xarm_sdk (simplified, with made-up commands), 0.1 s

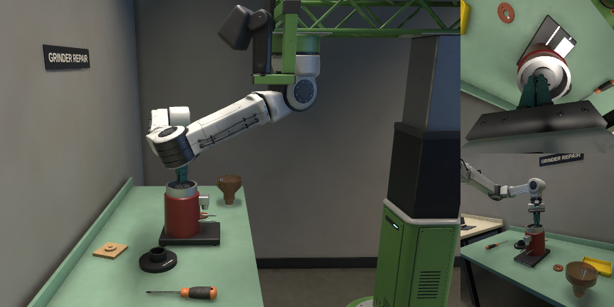R 679 -229 230, 0 0 -100, -72 69 0, 7. Base. Camera 541 1062 640, -3 -97 -24, -100 3 0
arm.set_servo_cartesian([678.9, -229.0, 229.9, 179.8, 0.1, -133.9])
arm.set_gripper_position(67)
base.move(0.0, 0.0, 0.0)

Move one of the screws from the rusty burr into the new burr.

arm.set_servo_cartesian([679.0, -228.9, 227.5, 179.8, 0.1, -133.9])
arm.set_gripper_position(0)
